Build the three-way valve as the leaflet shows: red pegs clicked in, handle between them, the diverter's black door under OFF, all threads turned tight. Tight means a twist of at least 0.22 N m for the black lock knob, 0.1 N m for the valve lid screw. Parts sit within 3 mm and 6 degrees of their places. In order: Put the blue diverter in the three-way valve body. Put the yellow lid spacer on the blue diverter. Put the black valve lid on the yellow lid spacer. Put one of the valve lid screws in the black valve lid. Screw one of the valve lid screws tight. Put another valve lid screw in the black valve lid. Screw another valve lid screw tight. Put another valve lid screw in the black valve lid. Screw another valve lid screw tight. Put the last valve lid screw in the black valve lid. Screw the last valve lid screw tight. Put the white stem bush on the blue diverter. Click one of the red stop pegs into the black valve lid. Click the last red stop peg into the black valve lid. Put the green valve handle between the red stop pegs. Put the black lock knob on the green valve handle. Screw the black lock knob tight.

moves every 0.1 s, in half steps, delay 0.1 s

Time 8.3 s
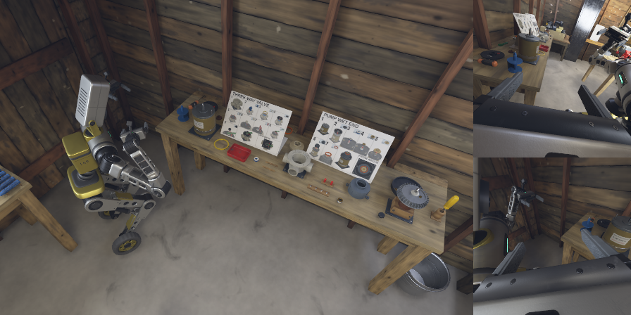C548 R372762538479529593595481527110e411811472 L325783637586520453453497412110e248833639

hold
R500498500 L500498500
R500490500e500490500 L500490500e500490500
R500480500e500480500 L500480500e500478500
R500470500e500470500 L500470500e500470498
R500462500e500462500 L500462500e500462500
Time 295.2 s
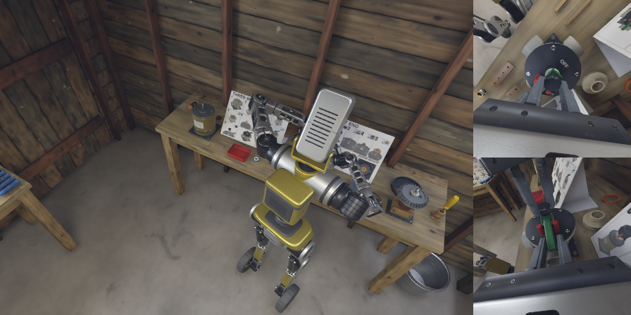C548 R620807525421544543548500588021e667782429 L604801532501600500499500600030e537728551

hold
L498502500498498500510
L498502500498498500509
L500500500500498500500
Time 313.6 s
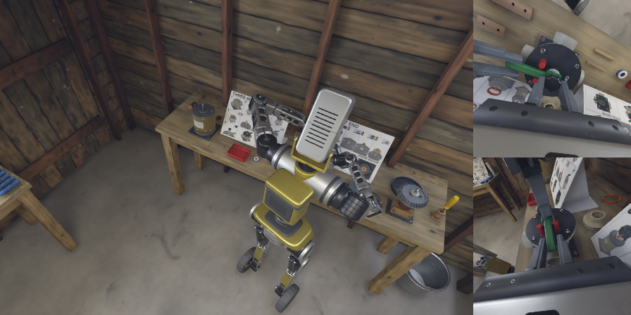C548 R620807525421543543548500588021e667782429 L604801533501600501413500549030e537729551

L499502496500610500500e500494500
L499502496500610500500
L499502496498610502500
L499502496498580502500
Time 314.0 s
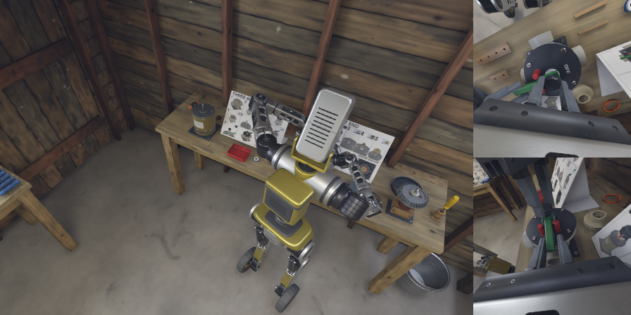C548 R620807525421544543547501588021e667782429 L604801532501600500474500597030e537728551

L499500496500538502500
hold
hold
L500500500500500500500
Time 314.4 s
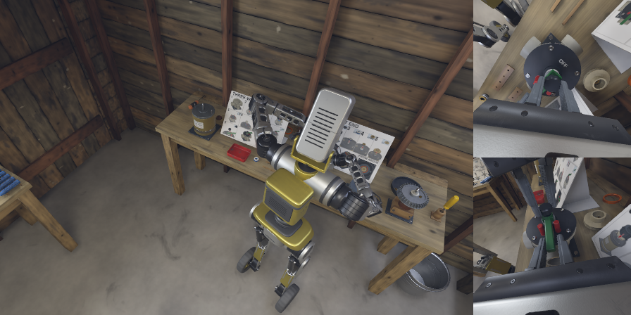C548 R620807525421544543548501588021e667782429 L604801532501600500500500600030e537728551

hold
hold
hold
L500500500500500500510
hold
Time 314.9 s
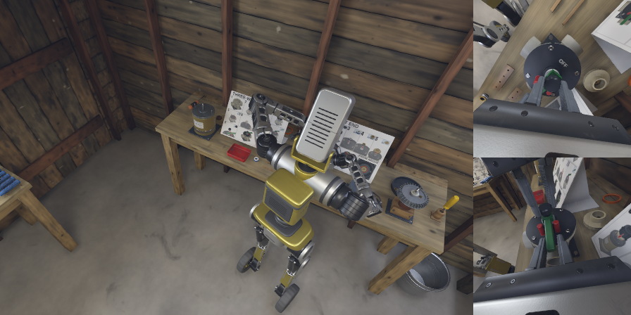C548 R620807525421544543548500588021e667782429 L604801532501600500499500600040e537728551

L500496500
L498482498500502500500
R500500500500500500519 L498462498500500498540
L500438500501490492540
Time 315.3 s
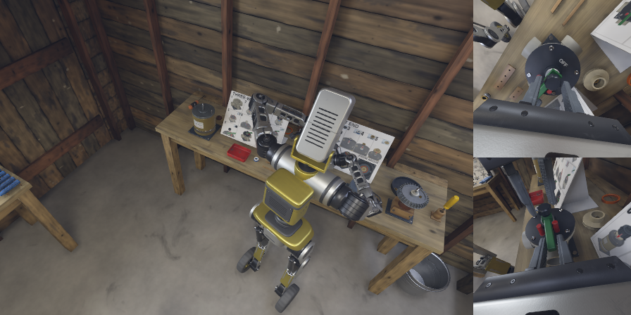C548 R620807525421544543548500588038e667782429 L604797532501600500499500600070e536727551

R500496500 L500418502505478485540
R498478500 L493402505510468479500
R503456496500500500540 L486394508512464478500
R517434487500500500540 L478402510512466480500
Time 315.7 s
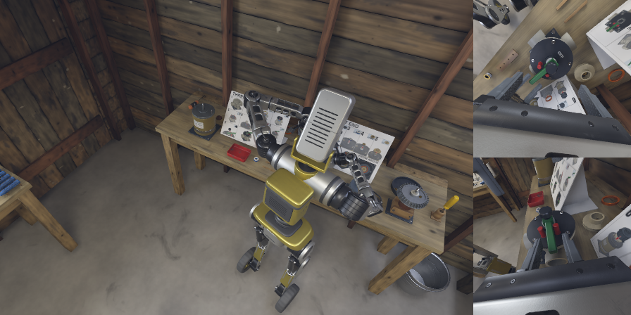C548 R620802525421544543548500588070e669780429 L603777533515599508478495597110e525721549

R531422473500500500540 L470420509511472484500e449478480
R551432457 L470448509510480488500e452490483
R563454447 L474472507507486493500
R553476455 L487488504503492496500
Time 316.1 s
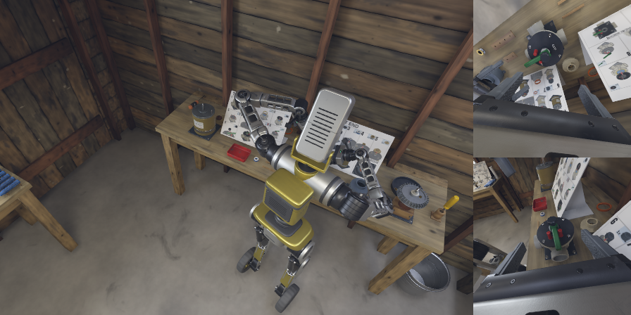C548 R631788516421544543548500588110e677776421 L596764535522596519461491592110e516719545

R537490468 L496496501
R517498483
hold
hold
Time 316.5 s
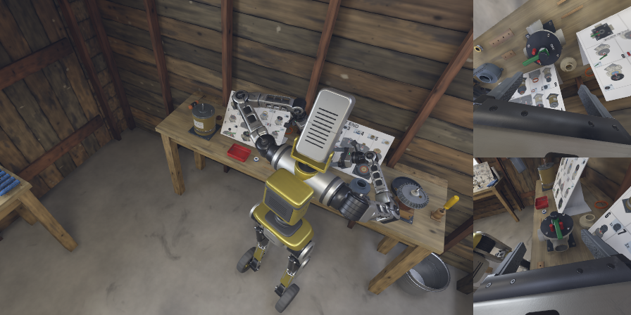C548 R635787512421544543548500588110e679775417 L596764535523596519460491591110e515719545

hold
R485504514500500500460
R467508526500500500460
R448520539500500500460
R440534548500500500476
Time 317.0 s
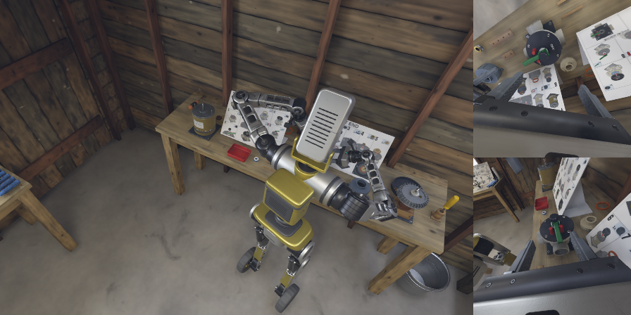C548 R629789517421543543548500588058e676776422 L596764535523596519460491591110e515719545

R445552543
R460562531
R481560515500502498500
R495550503
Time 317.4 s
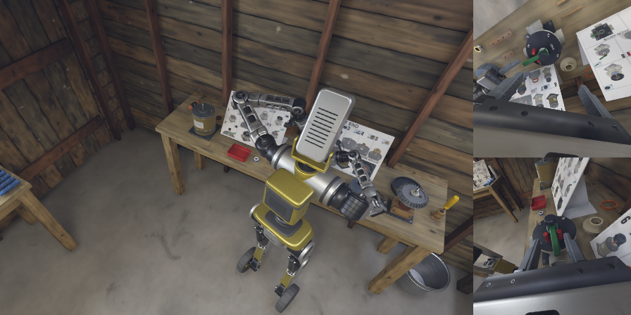C548 R620801524421544543548500588045e669780429 L596764535523596519460491591110e515719545

R500536500
R500526500
R500514500
hold
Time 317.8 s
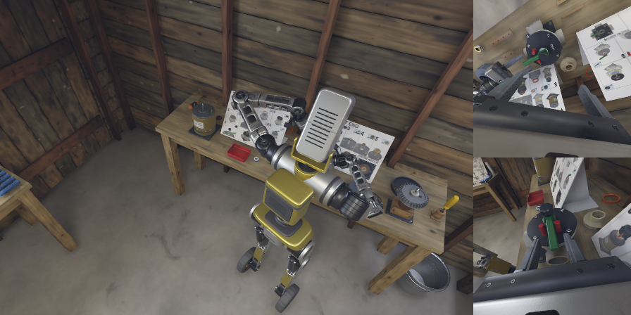C548 R620807524421544543548500588045e668782428 L596764535523596519460491591110e515719545

hold
R500500500
hold
hold
R500500500500500500485
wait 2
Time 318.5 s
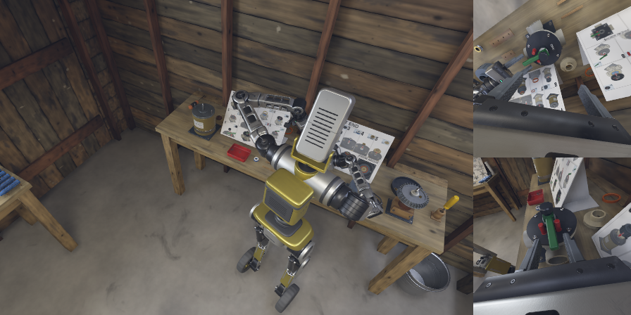C548 R620807524421544543548500588030e668782428 L596764535523596519460491591110e515719545

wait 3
R500500498500500500486
hold
R500500500
hold
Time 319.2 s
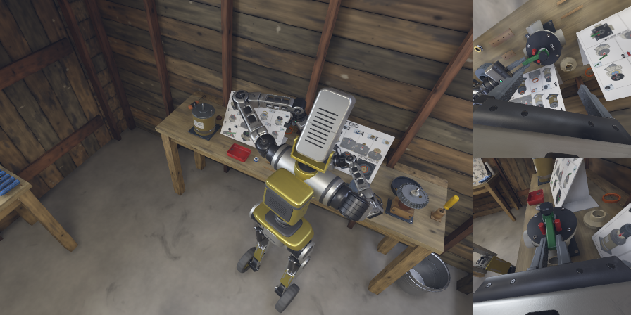C548 R620807524421544543548500588016e668782428 L596764535523596519460491591110e515719545

hold
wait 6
R500500500500500500524
hold
hold
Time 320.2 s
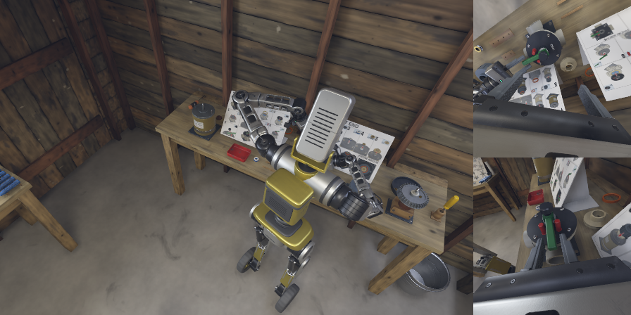C548 R620807524421544543548500588040e668782428 L596764535523596519460491591110e515719545

hold
R500488500
R500468500
R509444494500500500540
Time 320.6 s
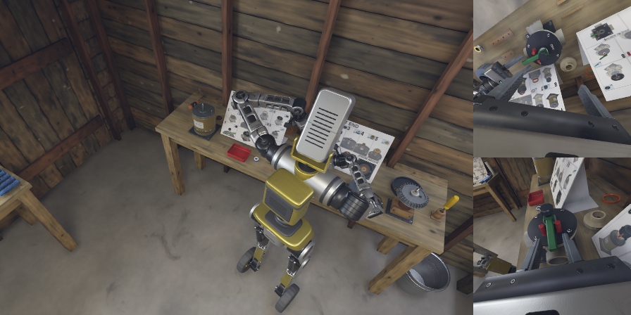C548 R620804524421544543548500588040e669781428 L596764535523596519460491591110e515719545

R524424480500500500540
R542424463500500500540
R558442450500500500529
R560466450
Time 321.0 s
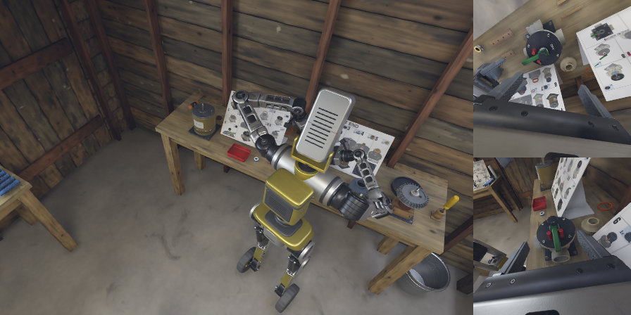C548 R628789517422544544549500587110e677776421 L596764535523596519460491591110e515719545

R546484462
R527496477
R510500490500498502500
hold
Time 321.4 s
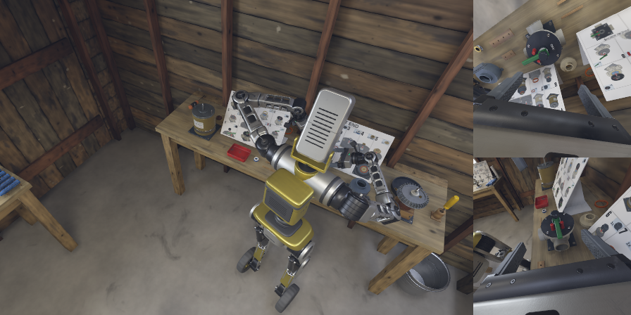C548 R635787511421544543548500588110e680775416 L596764535523596519460491591110e515719545

hold
hold
hold
hold
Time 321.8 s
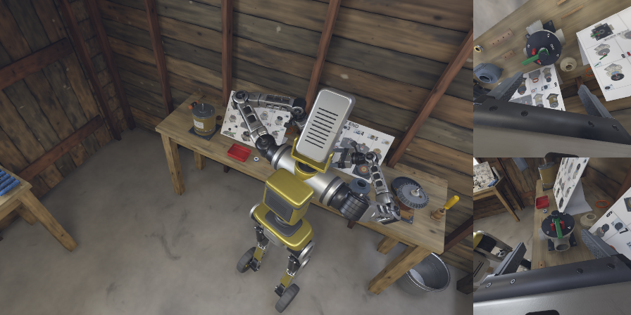C548 R635787511421544543548500588110e680775416 L596764535523596519460491591110e515719545

hold
hold
hold
hold
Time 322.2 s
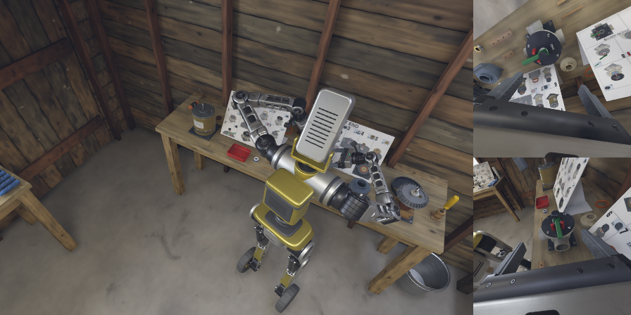C548 R635787511421544543548500588110e680775416 L596764535523596519460491591110e515719545

done
